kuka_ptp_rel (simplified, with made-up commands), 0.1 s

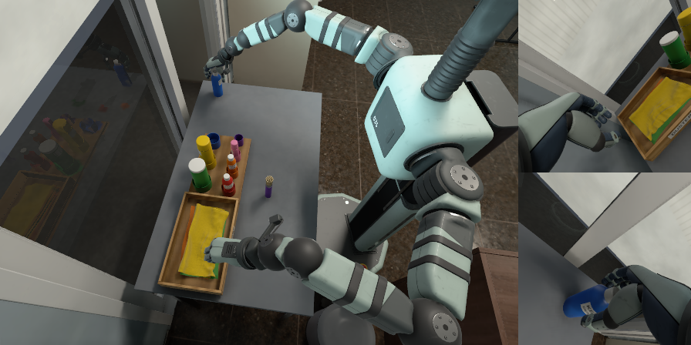R joints 102 37 3 53 2 -10 -16, 610 -531 85, 0 0 -100, 91 -42 0, 60, tips 12 3 105, 17 75 105, 4 76 106, -10 76 103. L joints 100 65 88 105 54 12 -68, 564 276 257, 13 -5 -99, -96 25 -14, 24, tips 12 -21 104, 17 -58 105, 3 -58 105, -10 -58 102. Torso joints 804. Base. Camera 500 461 971, -5 -50 -87, -100 7 1

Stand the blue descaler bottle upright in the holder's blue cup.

R: PTP_REL {A1 -0.10, A2 -0.04, A3 0.04, A4 -0.14, A5 0.00, A6 -0.06, A7 0.04}
R: GRIP(58.7)
L: GRIP(24.9)
